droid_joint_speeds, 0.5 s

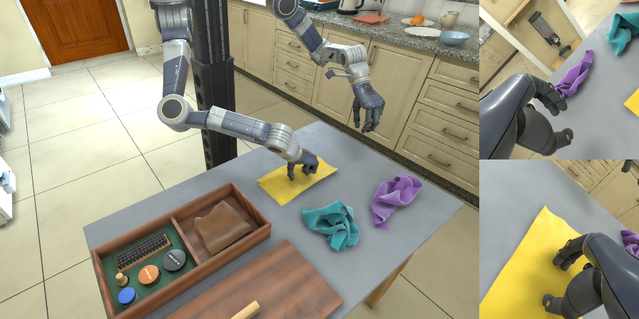R joints 24 50 -80 63 83 -58 -62, 488 -3 15, 0 1 -100, 2 100 1, 44, tips 15 17 124, 23 76 125, 6 76 125, -10 40 67, -21 39 60. L joints 71 45 -84 104 37 -58 12, 524 225 143, 17 -5 -98, -95 26 -18, 26, tips 15 -26 124, 23 -67 125, 6 -67 125, -10 -40 66, -22 -39 59. Torso joints 636. Base. Camera 954 -519 654, -65 39 -65, 53 85 -3

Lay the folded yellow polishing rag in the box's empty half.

[0.00, 0.00, 0.00, 0.00, -0.01, 0.00, 0.00, 0.67, 0.000, 0.015, 0.000, 0.000, -0.010, 0.000, 0.000, -0.010, 0.000, 0.000, 0.000, 0.000, 0.000, 0.000, 0.000, 0.00, 0.00, 0.00, 0.00, 0.00, 0.00, 0.00, 0.73, 0.000, 0.000, 0.000, 0.000, 0.000, 0.000, 0.000, 0.000, 0.000, 0.000, 0.000, 0.000, 0.000, 0.000, 0.000, 0.000, 0.000, 0.000, 0.000]
